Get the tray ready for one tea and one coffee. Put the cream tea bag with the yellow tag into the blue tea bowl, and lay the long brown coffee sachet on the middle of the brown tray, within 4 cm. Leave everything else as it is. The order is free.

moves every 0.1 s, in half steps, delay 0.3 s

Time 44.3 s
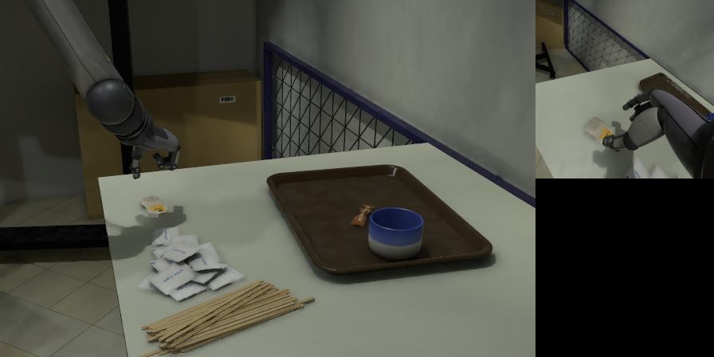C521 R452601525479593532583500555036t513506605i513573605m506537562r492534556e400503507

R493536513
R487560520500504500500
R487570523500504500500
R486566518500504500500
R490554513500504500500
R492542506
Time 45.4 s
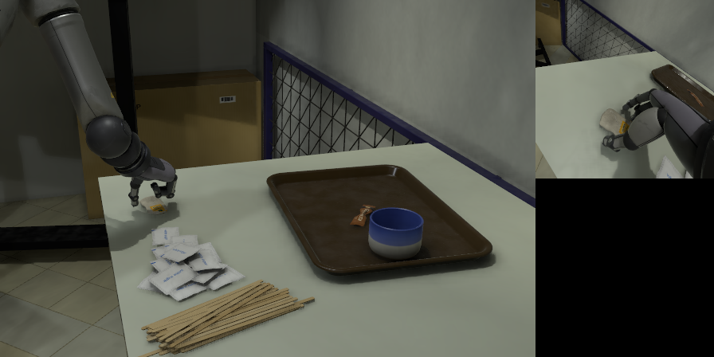C521 R449618530480592532585500553033t513507605i513570605m506537562r492534556e407515518

Ri500495500
R498498501t500504500i500495500
Rt500504500i500495500
Rt500504500i500495500
R497496500t500505500i500495500
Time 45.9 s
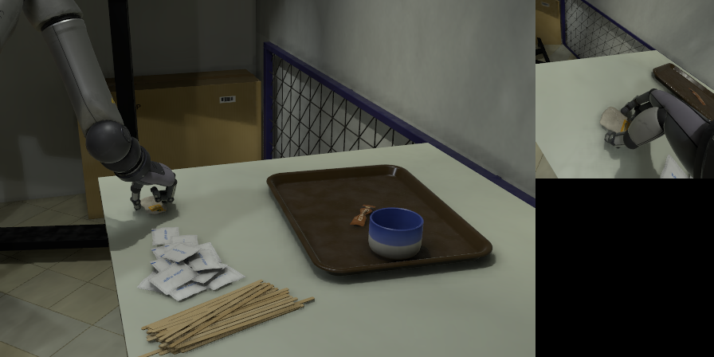C521 R449619530480592532585500553025t513512605i513564605m506537562r492534556e407516518

Rt500505500i500495500
Rt499505500i500495500
Rt499505500i500495500
Rt499506500i500495500
Rt500506500i500494500
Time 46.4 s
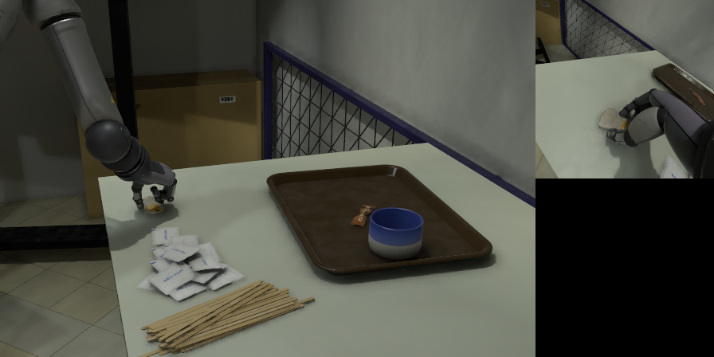C521 R449619530480592532585500553016t513518605i513556605m506537562r492534556e407515518

Rt501506500i501494500
Rt500506500i501494500
Rt500506499i501493499
Rt500507500i501493499
Rt500506500i501494499
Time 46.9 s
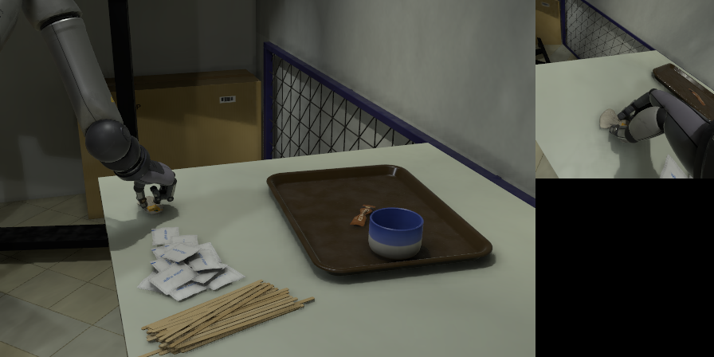C521 R449619530480592532585500553005t513525605i513549606m506537562r492534556e407515518

Rt500506500i501495499
Rt500509499i501494498
Rt501509497i501493498r500500499
Rt501513496i501488496m500500498r500500498
Rt502516494i503484494m500500497r500500497
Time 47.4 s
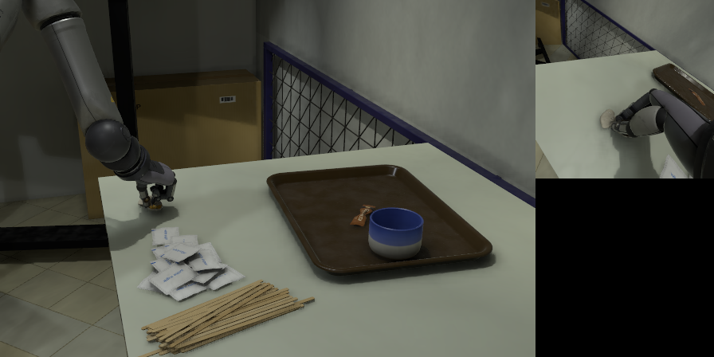C521 R449619530480592532585500553000t512530606i514544606m506537562r492534556e407515518

R500496500t501514495i502488495
R501488502t501512496i502491497m500500497r500500498
R504474502r500500498e498472474
R506454501t502509498i501496499m500500497r500500498e493452455
R509440498t503508498i500497499r500501498e486442445
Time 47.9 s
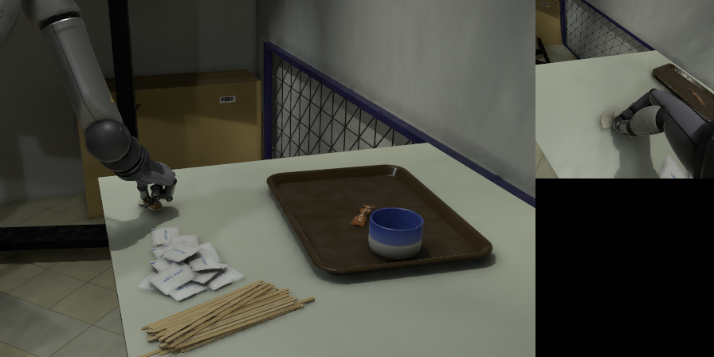C521 R449619530480592532585500553000t512531606i514542605m506537560r492534553e407515518

R511436491m500500499e481446446
R511446489499500498500m500500501e485458454
R507466492t503507499m500500502r500500501
Ri501497499
Rr500499502
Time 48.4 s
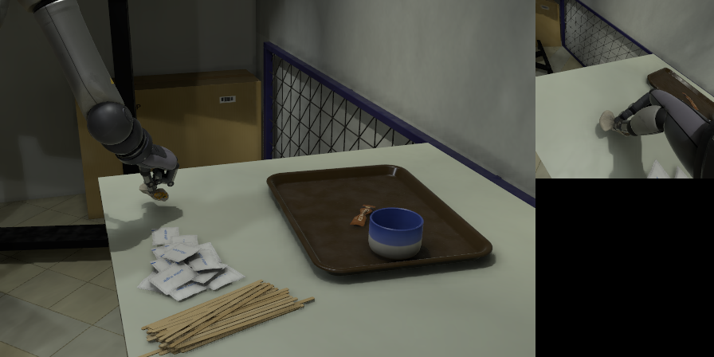C521 R451610530480592532585500552000t510534605i515539604m506537556r492535550e405507510

Rm500500501
Rt503506498
hold
R508498497502502499500m500500501
R527494489500504497500
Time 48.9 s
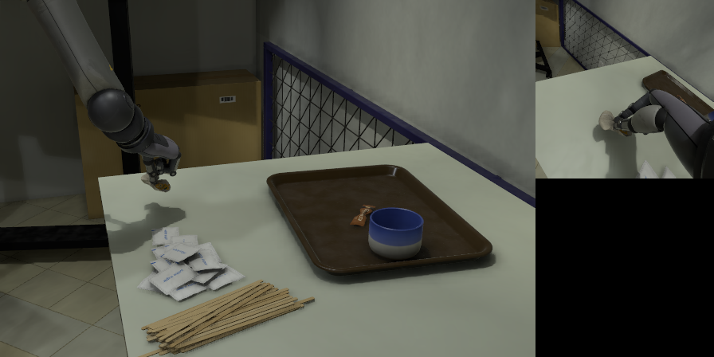C521 R452606529480593532585500552000t510534606i515540605m506537558r492534552e403503507

R554488476499508493500
R585482462500512490500r500500501
R606480454500516487500
R618478449501520484500e553512484
R622476449499520483500e553516487
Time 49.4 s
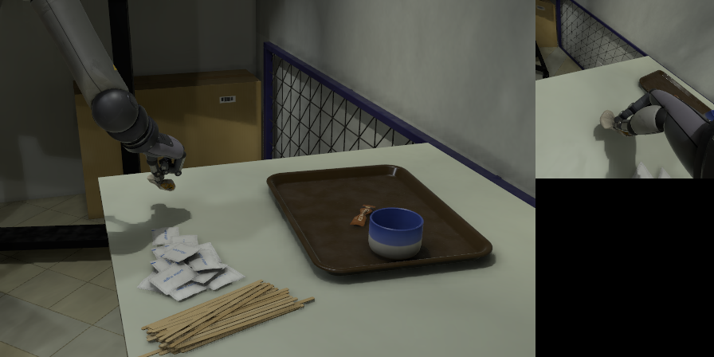C521 R456605527482593532586499551000t510534605i515540605m506537559r492534552e405504506

R624474447499520483500e552518485
R624474447499520483500t503503499i499502500m500500501e554518481
R622476446501520484500m500500502r500500501e555522480
R622476446501520484500r500500502
R622476446499520483500
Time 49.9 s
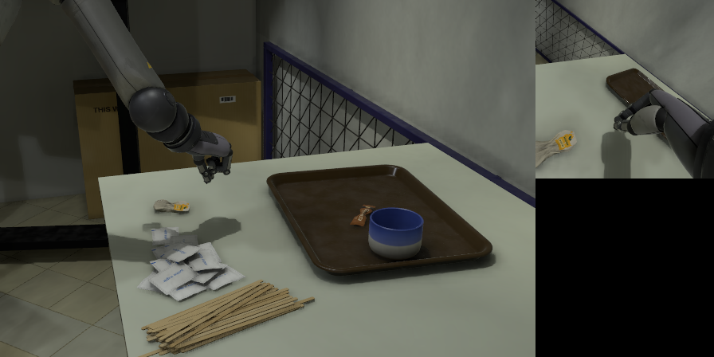C521 R480601517496594534591490540000t510534605i515540605m506537560r492534553e417505502

R624476447499520483500m500500501
R624476447499520483500
R624480447501520484500
R624486447499520483500t502503499
R619494451494518489500
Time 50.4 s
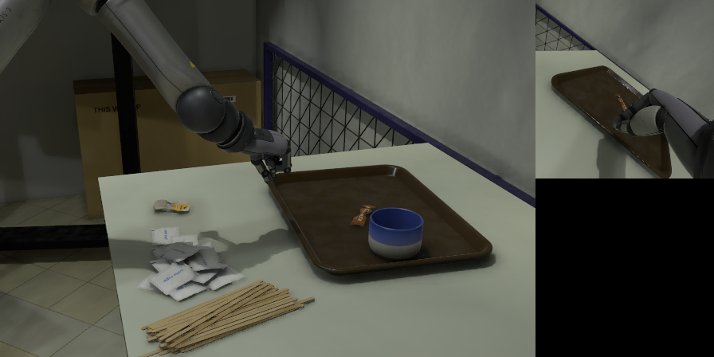C521 R509596505512593533594479525000t510533605i515541605m506537562r492534555e431512495

R612502459483516501500e557558479
R607506462473514511500e554570491
R604510465464514515500e555598513
R596512467462512517500i500502501
R580516473467510516500
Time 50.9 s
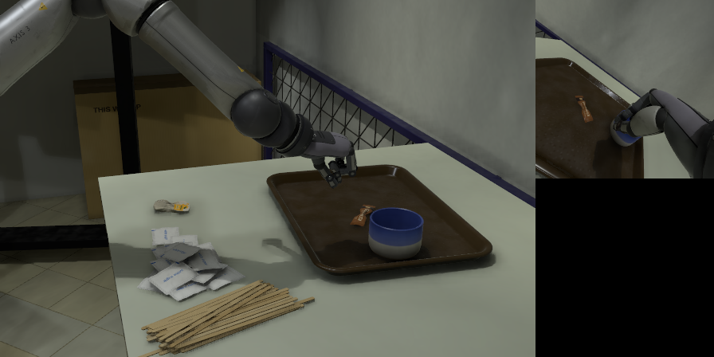C521 R533594496522593529595473515000t510533605i515541605m506537562r492534555e441519490

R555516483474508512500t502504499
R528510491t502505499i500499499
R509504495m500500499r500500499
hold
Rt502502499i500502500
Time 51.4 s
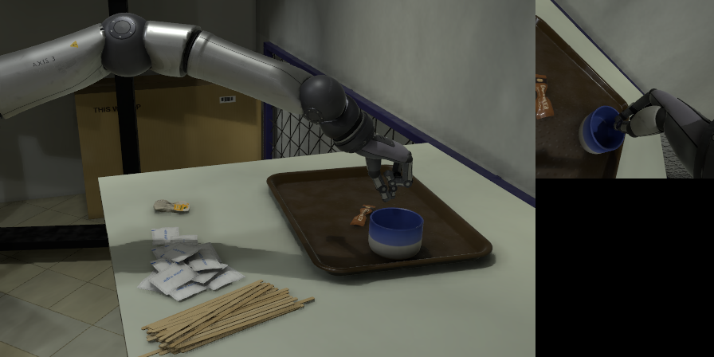C521 R551597488512599505598488513000t510534605i515543605m506537562r492534555e451541492

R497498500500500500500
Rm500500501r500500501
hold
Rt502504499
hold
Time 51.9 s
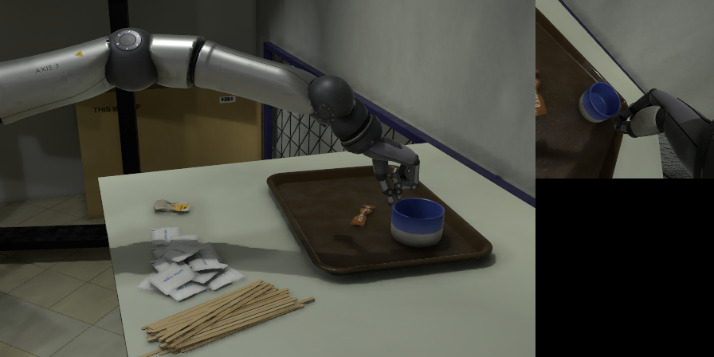C521 R553598488511599502599489512000t510533605i515541605m506537561r492534554e452544491

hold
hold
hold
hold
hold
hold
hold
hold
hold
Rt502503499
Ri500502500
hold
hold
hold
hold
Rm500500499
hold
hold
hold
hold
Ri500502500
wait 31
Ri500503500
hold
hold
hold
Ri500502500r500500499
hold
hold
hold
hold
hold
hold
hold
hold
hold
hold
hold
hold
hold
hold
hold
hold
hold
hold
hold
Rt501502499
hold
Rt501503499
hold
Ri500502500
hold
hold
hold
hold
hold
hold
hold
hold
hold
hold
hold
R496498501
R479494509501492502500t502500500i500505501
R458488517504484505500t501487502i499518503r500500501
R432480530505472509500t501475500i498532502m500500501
